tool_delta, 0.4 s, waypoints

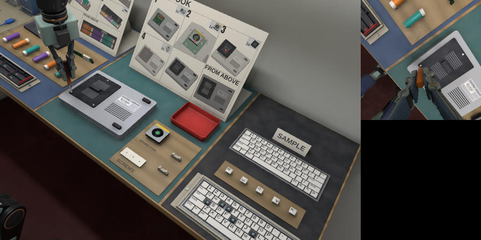R -284 630 755, 0 100 0, 84 0 55, 11. Base. Camera 739, 7 73 68, 100 -9 0

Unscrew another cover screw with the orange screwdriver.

R501503503501500389495 B500500500
